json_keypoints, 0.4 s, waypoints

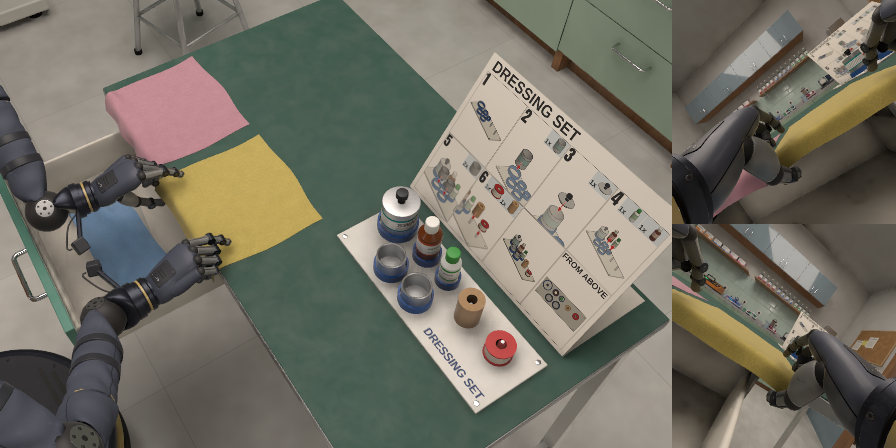R 554 -212 817, 77 0 -64, 64 0 77, 41, tips 15 8 124, 15 85 125, 6 44 74, -10 41 66, -22 39 60. L 569 -21 820, 76 -13 -64, -63 12 -77, 41, tips 15 -8 125, 15 -85 126, 6 -44 74, -10 -40 66, -22 -39 60. Base. Camera 305 -891 1895, 35 46 -82, 79 -61 0
{"right": {"points": [462.4, -211.6, 893.5, 534.8, -211.7, 793.0, 574.1, -211.5, 840.0], "thumb": [15.4, 8.3, 124.4], "index": [15.2, 85.2, 125.4], "middle": [6.3, 43.8, 74.3], "ring": [-10.0, 40.5, 65.9], "little": [-21.6, 38.9, 59.6]}, "left": {"points": [477.9, -6.0, 896.9, 549.2, -17.8, 796.3, 588.0, -24.9, 843.3], "thumb": [14.9, -8.2, 124.8], "index": [14.9, -85.1, 125.7], "middle": [6.3, -43.9, 74.5], "ring": [-9.8, -39.9, 65.8], "little": [-21.6, -39.1, 60.0]}, "base": [0.0, 0.0, 0.000]}

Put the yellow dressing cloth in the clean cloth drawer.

{"right": {"points": [468.0, -210.9, 899.6, 540.4, -211.0, 799.0, 579.7, -210.8, 846.0], "thumb": [15.4, 7.4, 124.3], "index": [15.2, 85.6, 125.6], "middle": [6.2, 43.1, 74.2], "ring": [-10.1, 39.9, 65.4], "little": [-20.9, 39.7, 59.3]}, "left": {"points": [483.5, -5.2, 904.8, 554.9, -17.1, 804.3, 593.6, -24.1, 851.3], "index": [15.2, -84.8, 125.7], "middle": [6.3, -43.6, 75.0], "little": [-21.3, -38.4, 59.5]}}
